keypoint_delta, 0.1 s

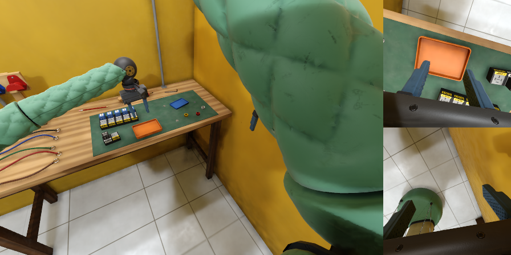R 310 446 513, 0 100 0, 96 0 27, 110. L -242 464 625, 10 99 -4, -86 6 -50, 55. Camera 601, 0 67 74, 100 0 0

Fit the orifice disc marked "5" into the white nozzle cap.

R500501500500499501500499501 L525522528552498493503495500
